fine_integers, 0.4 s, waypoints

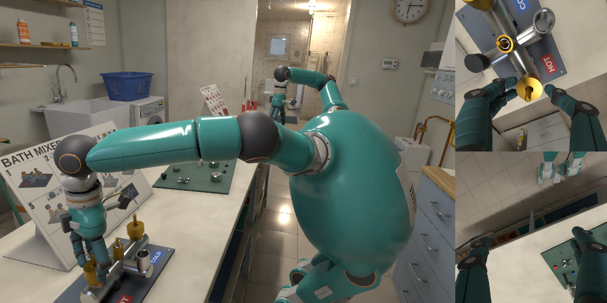R 345 -239 201, 0 -1 -100, 4 100 -1, 126, tips 0 -75 146, 12 74 147, -12 74 147. L 298 732 97, 3 -2 -100, -98 20 -3, 43, tips 0 31 145, 12 -30 146, -12 -30 147. Base. Camera -151 974 501, 50 -80 -33, -84 -54 5
34484,-23856,20129,573,31383,-186,12610,0,-7490,14558,1151,7365,14673,-1152,7365,14673,29783,73159,9718,-19845,24245,-526,4311,0,3059,14548,1151,-2957,14646,-1151,-2967,14673,0,0,0

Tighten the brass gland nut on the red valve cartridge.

34476,-23860,20121,571,31384,-188,12610,0,-7487,14560,1151,7360,14675,-1151,7360,14675,29801,73022,9660,-25638,17854,-457,4320,0,3073,14547,1152,-3015,14643,-1151,-2941,14668,3,-14,-1
